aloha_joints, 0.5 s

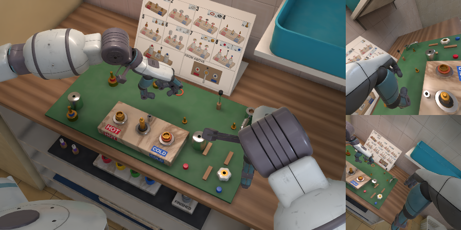R joints 145 47 -70 119 90 -88 48, 628 -79 364, 0 0 -100, 90 44 0, 119, tips 21 -14 152, 30 130 154, 6 130 155. L joints 119 77 -77 113 88 -57 8, 710 355 92, 0 -4 -100, -87 50 -2, 22, tips 24 -29 133, 25 -87 135, 8 -54 93. Torso joints 274. Base. Camera 236 -276 1043, 38 46 -80, 76 -65 -1
[2.071, 1.341, -1.350, 1.972, 1.534, -0.998, 0.132, 0.18, 0.024, -0.029, 0.133, 0.025, -0.087, 0.135, 0.008, -0.054, 0.093, 2.527, 0.823, -1.216, 2.069, 1.573, -1.539, 0.839, 1.00, 0.021, -0.014, 0.152, 0.030, 0.130, 0.154, 0.006, 0.130, 0.155, 0.274, 0.000, 0.000, 0.000]

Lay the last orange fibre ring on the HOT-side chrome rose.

[2.046, 1.196, -1.373, 1.735, 1.420, -0.977, 0.173, 0.19, 0.024, -0.029, 0.134, 0.026, -0.088, 0.135, 0.008, -0.054, 0.093, 2.524, 0.825, -1.217, 2.073, 1.572, -1.536, 0.840, 1.00, 0.021, -0.014, 0.152, 0.030, 0.130, 0.154, 0.006, 0.130, 0.155, 0.276, 0.000, 0.000, 0.000]
